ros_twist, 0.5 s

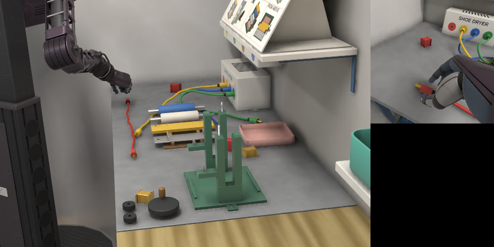R 247 -225 873, 39 36 -85, 67 -74 0, 14, tips 13 20 104, 13 58 105, 5 36 62, -8 33 56, -18 33 50. Base. Camera -1305 -1494 1447, 79 51 -34, 53 -85 -5

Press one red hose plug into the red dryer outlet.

twist: {linear: {x: 0.019, y: -0.019, z: -0.074}, angular: {x: -0.01, y: 0.00, z: -0.04}}
gripper: {position: 0.014}
thumb: {thumb_x: 0.000, thumb_y: 0.000, thumb_z: 0.000}
index: {index_x: 0.000, index_y: 0.000, index_z: 0.000}
middle: {middle_x: 0.000, middle_y: 0.000, middle_z: 0.000}
ring: {ring_x: 0.000, ring_y: 0.000, ring_z: 0.000}
little: {little_x: 0.000, little_y: 0.000, little_z: 0.000}
cmd_vel: {linear: {x: 0.000, y: 0.000}, angular: {z: 0.000}}
